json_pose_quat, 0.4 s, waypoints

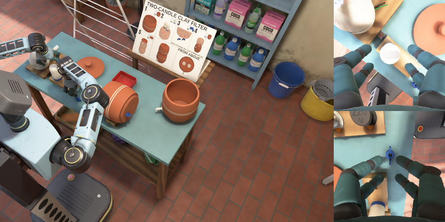R 429 151 906, 0 -1 -100, -100 2 0, 20, tips 18 -18 131, 19 18 131, -19 18 131, -19 -18 131. L 475 343 993, 25 21 -95, 64 -77 0, 58, tips 19 37 131, 19 -37 131, -19 -37 131, -19 37 131. Base. Camera -137 -693 2194, 48 23 -85, 52 -85 6
{"right": {"position": [0.429, 0.151, 0.906], "rotation": [0.002, 0.701, -0.713, 0.002], "gripper": 0.020, "thumb": [0.018, -0.018, 0.131], "index": [0.019, 0.018, 0.131], "middle": [-0.019, 0.018, 0.131], "ring": [-0.019, -0.018, 0.131]}, "left": {"position": [0.475, 0.343, 0.993], "rotation": [0.055, -0.927, -0.336, -0.156], "gripper": 0.058, "thumb": [0.019, 0.037, 0.131], "index": [0.019, -0.037, 0.131], "middle": [-0.019, -0.037, 0.131], "ring": [-0.019, 0.037, 0.131]}, "base": [0.000, 0.000, 0.000]}

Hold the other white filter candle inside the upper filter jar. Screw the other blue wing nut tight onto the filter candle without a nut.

{"right": {"position": [0.429, 0.150, 0.893], "rotation": [0.001, 0.699, -0.715, 0.000], "thumb": [0.018, -0.018, 0.130], "ring": [-0.019, -0.018, 0.130]}, "left": {"position": [0.475, 0.342, 0.979], "rotation": [0.056, -0.927, -0.336, -0.156], "thumb": [0.019, 0.038, 0.131], "index": [0.019, -0.038, 0.131], "middle": [-0.019, -0.038, 0.131], "ring": [-0.019, 0.037, 0.132]}}
